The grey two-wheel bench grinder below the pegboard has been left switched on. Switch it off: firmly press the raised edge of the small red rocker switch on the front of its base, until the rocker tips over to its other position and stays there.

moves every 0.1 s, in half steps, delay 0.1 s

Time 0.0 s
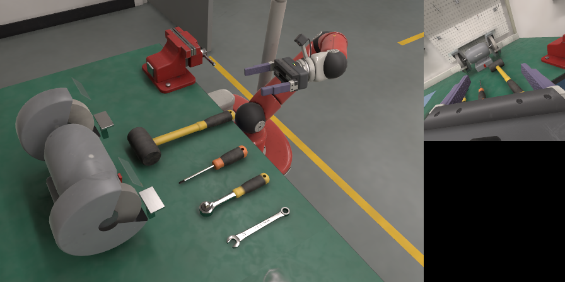C547 R531644441404507472473520594110e608672535

R498500499
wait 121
R485500491502498497460
R469502479505496491460
R440504459510494487460
R420506442513490482460e447430461
R411510435515490479460e435424453
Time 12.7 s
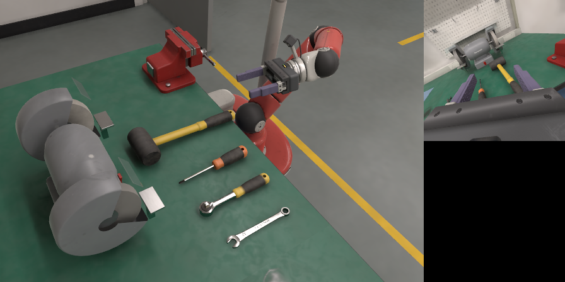C547 R522645435406516469471516594074e603665532

R411510435517490480460e424426452
R411510435517488480460e415432451
R413512436515488479462e412440449
R412514437515488479500e408446444
R412518437515490479500
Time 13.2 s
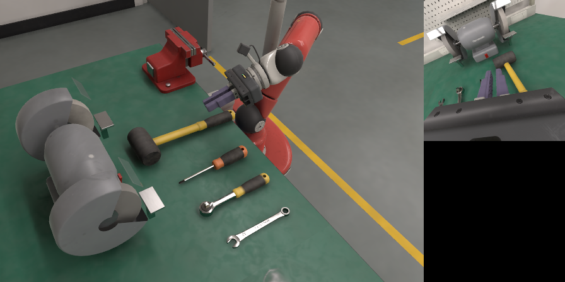C547 R500648419414537464465509593009e581646518

R413522438514490480500
R414524437514488480500
R415530439515488479500
R414536441515490479500
R420544442514490480500
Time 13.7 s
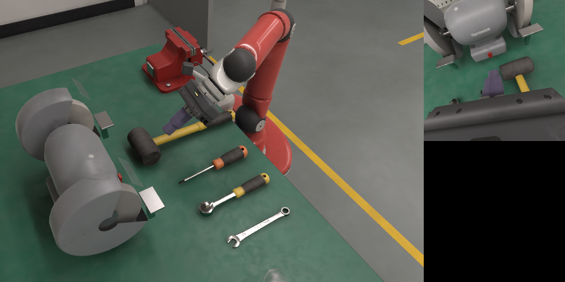C547 R474655400430561464456503590000e554636501

R424552447514488480500
R435556456513490482500
R449554465512492484500
R469542479509494489500
R483528490504496493500
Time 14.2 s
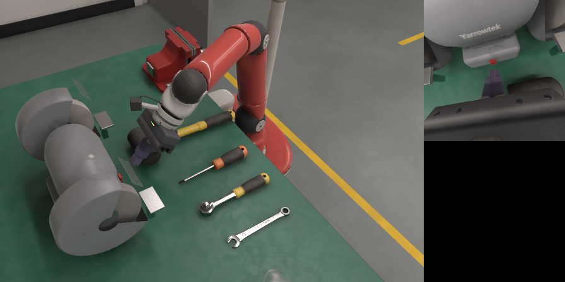C547 R457669388445576467449500586000e533637484

R495510497501498498500
hold
hold
hold
hold
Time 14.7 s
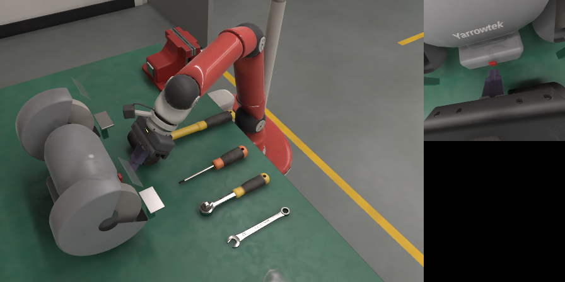C547 R455672387446578467448500585000e530638482

R501498503
R502496504
hold
hold
hold
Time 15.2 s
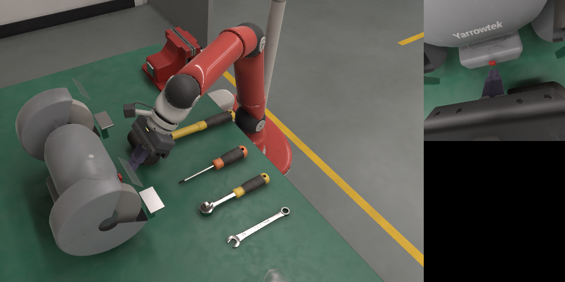C547 R456672387446578467448500585000e530637482

hold
hold
hold
hold
hold
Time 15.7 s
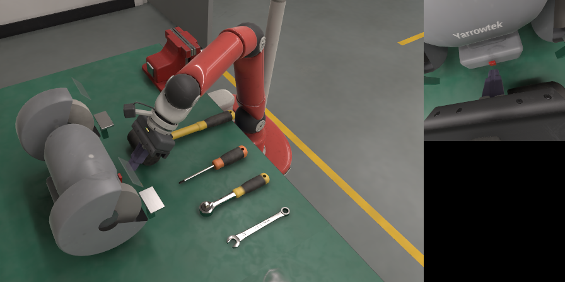C547 R456672387446578467448500585000e530637482

hold
hold
hold
hold
hold
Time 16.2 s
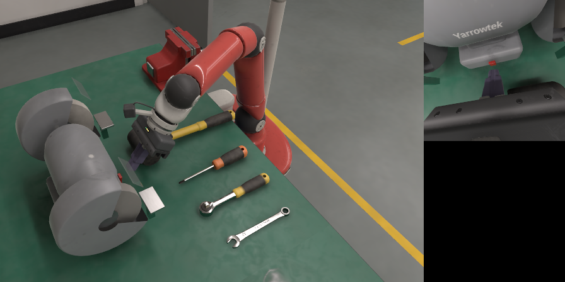C547 R456672387446578467448500585000e530637482

hold
hold
hold
hold
hold
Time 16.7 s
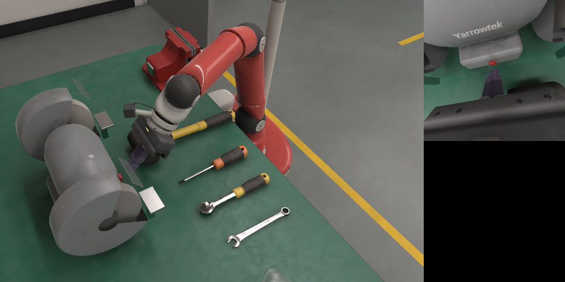C547 R456672387446578467448500585000e530637482

hold
hold
hold
R490514494
R480528486
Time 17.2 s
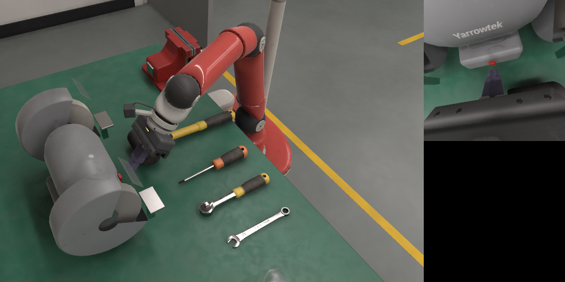C547 R455672387446578467448500585000e530637482

R480524486
R487508490
R491498495
R493500496
R492500498
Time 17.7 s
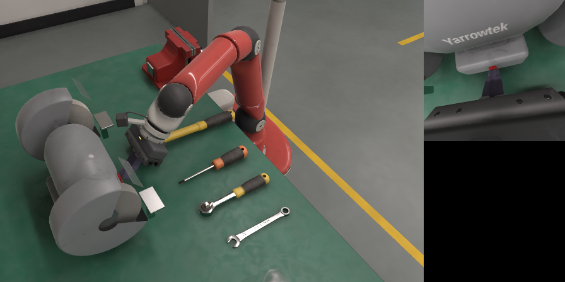C547 R451676385446578467448500585000e526639479

hold
hold
hold
R495500497
R497498498
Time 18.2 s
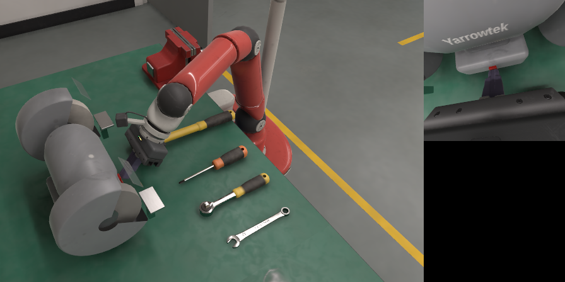C547 R451676385447578468448500585000e526639479

R502496504
R514490511
R535478523
R553462532500500500540
R563444538500500500540
